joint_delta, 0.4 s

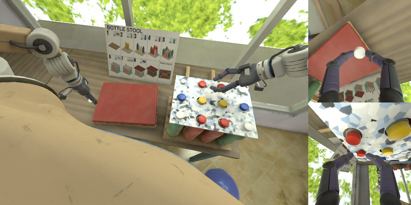R joints 96 13 -118 67 -29 36 -22, 477 -13 1056, -6 64 -77, -100 -9 0, 30, tips 0 -23 146, 0 24 147. L joints 66 91 -98 127 -62 -19 24, 182 465 931, 1 1 -100, 12 99 1, 24, tips 0 21 145, 0 -20 146. Torso joints 628. Base. Head 31 61. Camera 71 36 1480, 41 25 -88, 52 -86 0

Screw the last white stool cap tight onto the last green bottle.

R502501501503499499501499t500500500i500500500 L627326541568313557921485t500481493i500527488 T498 B500500500
